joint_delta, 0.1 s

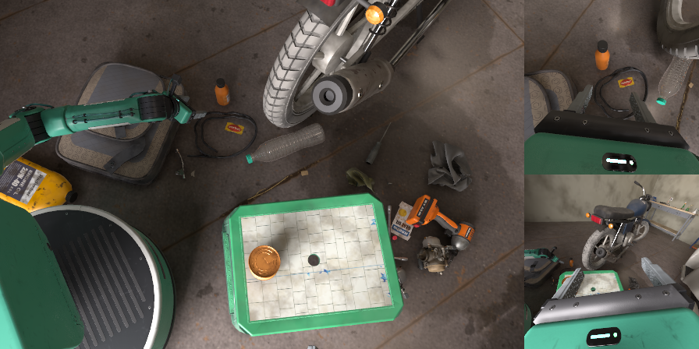R joints 64 60 -3 100 -76 80 -33, 556 -396 832, 65 72 -25, 75 -54 38, 110. L joints 13 40 -22 106 16 -73 47, 614 379 212, 59 18 -79, 30 -96 1, 71. Torso joints 65. Camera 485 -270 1362, 17 27 -95, 86 -51 1

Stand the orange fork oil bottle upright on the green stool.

R513498494495499504503500 L500499499498499502500500 T494
